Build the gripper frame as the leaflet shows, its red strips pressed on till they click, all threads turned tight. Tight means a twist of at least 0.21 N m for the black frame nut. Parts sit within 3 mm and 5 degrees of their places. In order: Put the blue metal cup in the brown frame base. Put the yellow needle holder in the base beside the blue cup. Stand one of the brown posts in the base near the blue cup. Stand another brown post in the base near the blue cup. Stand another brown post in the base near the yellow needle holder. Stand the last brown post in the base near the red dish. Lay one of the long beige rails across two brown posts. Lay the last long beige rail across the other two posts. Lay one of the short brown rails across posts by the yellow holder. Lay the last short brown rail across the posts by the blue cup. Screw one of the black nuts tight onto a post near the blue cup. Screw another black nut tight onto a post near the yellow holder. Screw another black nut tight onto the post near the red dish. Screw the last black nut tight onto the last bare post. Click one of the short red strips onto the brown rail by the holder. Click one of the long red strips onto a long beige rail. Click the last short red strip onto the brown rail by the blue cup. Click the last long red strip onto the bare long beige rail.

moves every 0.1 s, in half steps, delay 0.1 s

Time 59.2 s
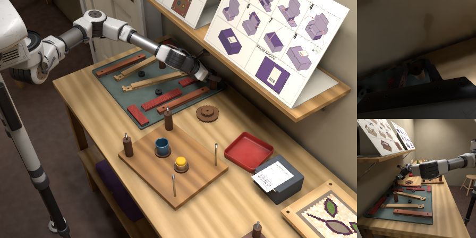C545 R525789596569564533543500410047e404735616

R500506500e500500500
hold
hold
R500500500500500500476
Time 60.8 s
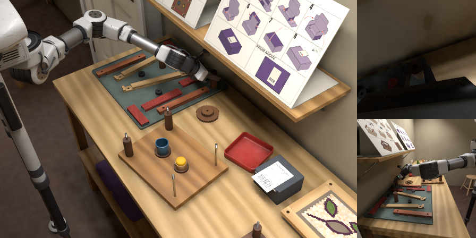C545 R525788596569564533543500410029e404734617

R501478502
R500492500
hold
hold
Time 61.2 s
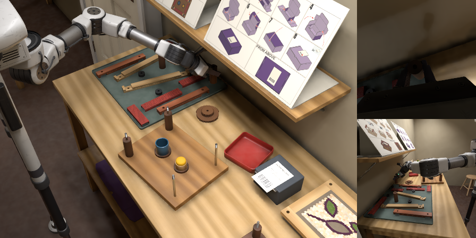C545 R525783596569564533543500410029e404731617

R497494488500502500500
R494488471500504500500
R486482443500512500500
R480480418500520500500e498484501
R476478402500524500500e503480501
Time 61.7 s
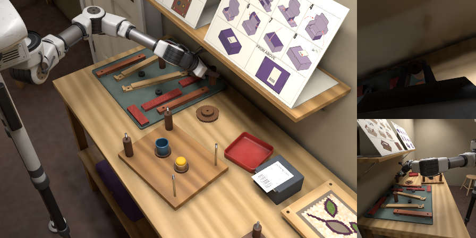C545 R523780590571564531540500408029e404730617

R474478394500526500500e506480499
R471484389498530501500
R469478390500532500500
R467482391500536500500
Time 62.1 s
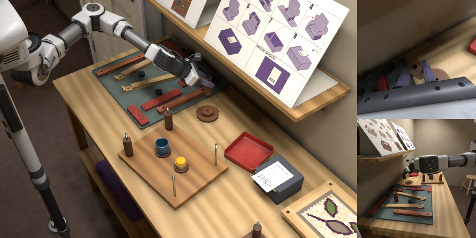C545 R518776569575564517522500402029e405727617

R467484394500538500500e505482497
R466484396498538501500e507480496
R465482395498538501500e512482493
R467482394500536500500e520484487
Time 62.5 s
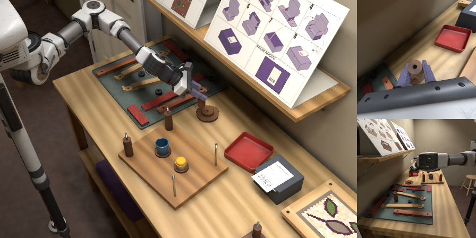C545 R510773546577564497495501400029e406723616

R467480391500534500500e527482483
R469478390500530500500e538486474
R469478390498524501500e543488471
R470476391498520501500e549484462
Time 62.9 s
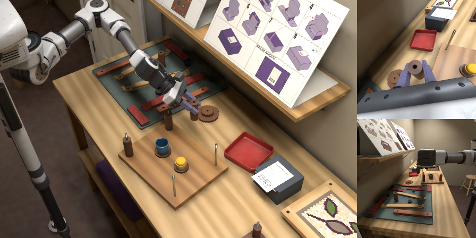C545 R503769524574564478471501404029e412720612

R473476392500520500500e552486458
R473476392500518500500e555488452
R473476392500516500500e555488449
R473476392500516500500e556488442
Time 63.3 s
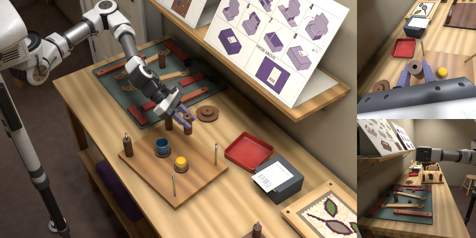C545 R497764501570564468458500409029e422717603

R475476391499514498500e556486435
R476476393500514500500
R476474393500514500500
R477476394500510500500
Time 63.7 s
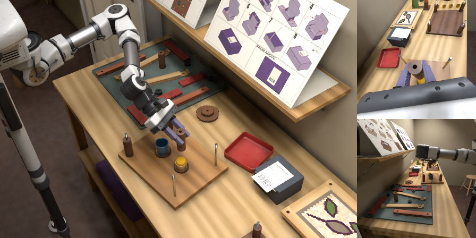C545 R491759478566564461449500414029e434714590

R477480399500508500500
R480482416
R484490437
R492506465e514498465
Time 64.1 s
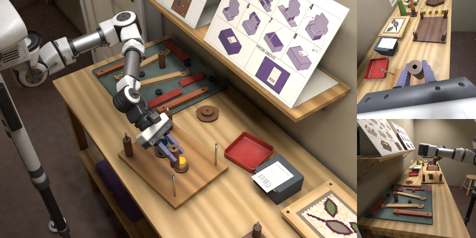C545 R486754457563564457443500418029e443712573

R497520488
R502516499
R500506500
hold
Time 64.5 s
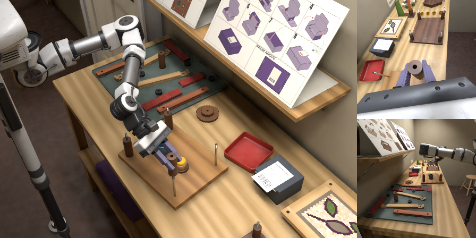C545 R485756452563564457444500417029e445713569

hold
hold
R499508503
R499516503497500499500
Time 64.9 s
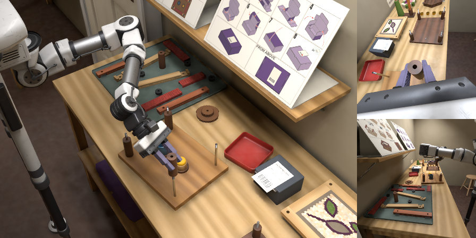C545 R485756452563564457443500417029e445713568

R499520503
R500520500
R499526498
R499536498
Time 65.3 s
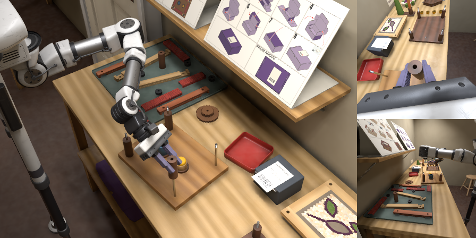C545 R485761453563564456444499417029e445716569

R500546500
R500548500e502522496
R498548501
R498548501
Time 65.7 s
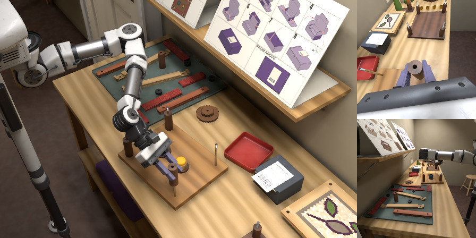C545 R485770453564564456444499417029e446721569

R500550500
R500550500
R499548498
R497544499
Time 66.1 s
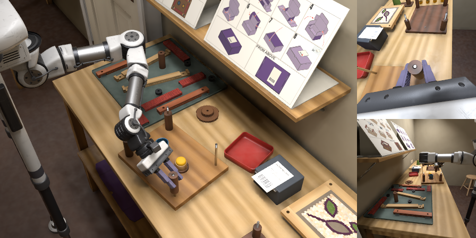C545 R485780453564564456444500417029e446728568

R498536501e500518496
R498526501
R497512499
hold
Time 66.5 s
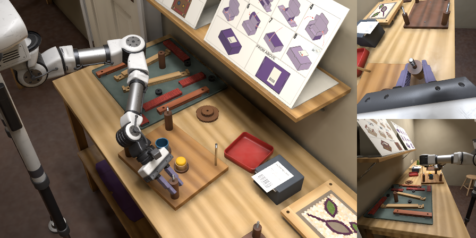C545 R485787453564563456444500417029e446733568

hold
R498504501501500502517
hold
hold
hold
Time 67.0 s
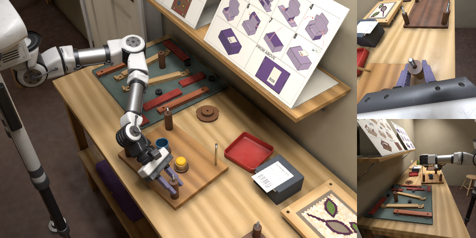C545 R485787453563564457444500417035e446733568

hold
hold
R502486499
R502464499
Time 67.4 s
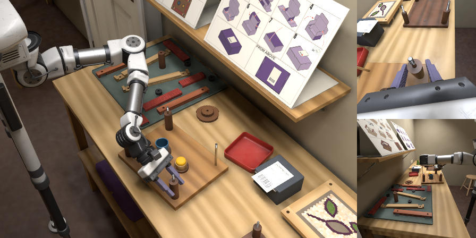C545 R485788453563564457444500417046e446733568

R498444501
R499430506e501452509
R494424520501492502500
R486422546504476507500
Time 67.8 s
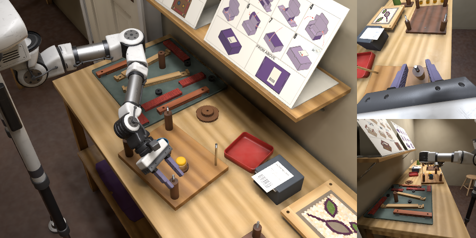C545 R485775454564564457444500417046e446727569

R477432573506466510500e487442525
R475446593505464511500e478450537
R474464606505464511500e472464553
R475480612505464511500e468476558
